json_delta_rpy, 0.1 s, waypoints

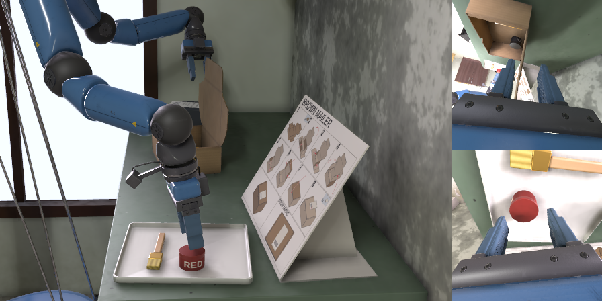R 382 -613 70, 17 0 -99, -2 100 0, 64. L 575 216 215, -2 -68 -73, 100 1 -4, 38. Base. Camera 160 -1714 593, 24 92 -30, 97 -25 2

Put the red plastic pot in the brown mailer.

{"right": {"position": {"x": -1.0, "y": -3.9, "z": -35.8}, "rotation": {"roll": -0.1, "pitch": -0.4, "yaw": -0.1}}, "left": {"position": {"x": 0.1, "y": -0.3, "z": 0.2}}, "base": {"forward": -0.1, "left": 0.6, "turn_left": 0.0}}
